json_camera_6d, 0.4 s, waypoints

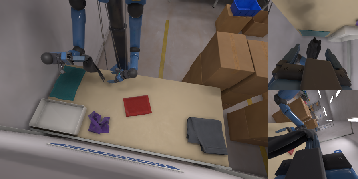R -344 -205 858, 99 -1 13, 12 -21 -97, 6. L -200 -108 1119, -85 9 52, -22 83 -51, 91. Base. Camera 1186, 0 -42 -91
{"right": {"position": [-0.344, -0.205, 0.858], "rotation": [-0.038, -0.979, 0.202, 0.120, -0.205, -0.971], "gripper": 0.006}, "left": {"position": [-0.200, -0.108, 1.119], "rotation": [0.473, 0.553, 0.686, -0.224, 0.828, -0.514], "gripper": 0.091}, "base": [0.000, 0.000, 0.000]}

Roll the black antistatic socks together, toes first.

{"right": {"position": [-0.347, -0.204, 0.858], "rotation": [-0.119, -0.972, 0.202, 0.118, -0.216, -0.969], "gripper": 0.004}, "left": {"position": [-0.221, -0.120, 1.106], "rotation": [0.478, 0.609, 0.633, -0.327, 0.792, -0.516], "gripper": 0.094}, "base": [0.000, 0.000, 0.000]}
